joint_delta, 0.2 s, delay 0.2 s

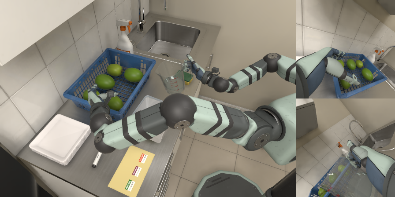R joints 81 -2 72 94 -45 59 -26, 507 234 208, 34 94 9, 94 -34 2, 0, tips 46 84 65, 19 42 62, 5 42 57, -10 41 60. L joints 165 51 -68 73 -74 -11 42, 435 602 261, 66 -67 -34, -71 -71 2, 81, tips 12 10 103, 18 -88 105, 3 -89 106, -11 -90 102. Torso joints 749. Camera -156 652 842, 62 -24 -74, -37 -93 -1

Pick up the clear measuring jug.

R536472559435544494519500i500499497m500500497r500500497 L500499499501499500499500t500500501i500498500m500500500r501501500
